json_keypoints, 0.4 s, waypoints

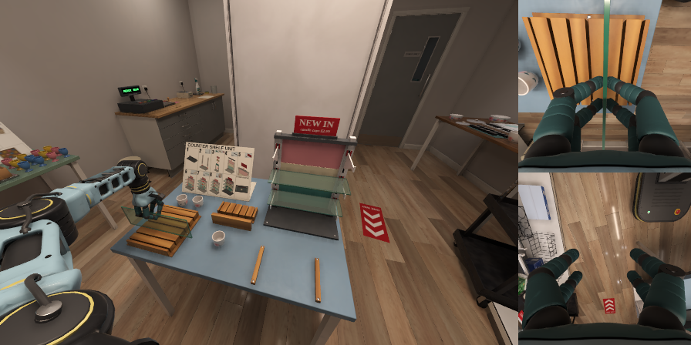R 201 -499 985, 0 0 -100, 0 100 0, 68, tips 19 -42 131, 19 42 131, -19 42 131, -19 -42 131. L 377 673 868, 0 0 -100, -97 -24 0, 0, tips 19 8 129, 19 -7 131, -19 -7 131, -19 7 131. Base. Head 28 32. Camera 131 44 1400, 75 40 -53, 47 -88 0
{"right": {"points": [201.7, -498.9, 1105.0, 201.2, -543.0, 985.0, 201.5, -455.0, 985.0], "thumb": [18.6, -42.1, 131.3], "index": [18.6, 42.1, 130.8], "middle": [-18.6, 42.4, 131.2], "ring": [-18.6, -42.5, 131.0]}, "left": {"points": [377.5, 672.7, 988.4, 367.3, 670.4, 868.5, 386.7, 675.3, 868.4], "thumb": [18.6, 7.6, 129.4], "index": [18.6, -7.0, 130.5], "middle": [-18.6, -7.4, 130.7], "ring": [-18.6, 7.2, 130.6]}, "base": [0.0, 0.0, 0.000], "head": [0.489, 0.558]}

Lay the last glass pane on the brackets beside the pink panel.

{"right": {"points": [201.2, -499.8, 1104.6, 200.9, -543.9, 984.6, 201.1, -455.5, 984.7], "index": [18.6, 42.5, 130.8], "middle": [-18.6, 42.7, 131.2], "ring": [-18.6, -42.8, 131.0]}, "left": {"points": [387.3, 647.0, 1080.9, 381.7, 647.4, 960.6, 401.1, 651.9, 961.4], "thumb": [18.6, -11.4, 118.6], "index": [18.6, 23.0, 109.6], "middle": [-18.6, 24.5, 108.5], "ring": [-18.6, -23.9, 108.4]}}
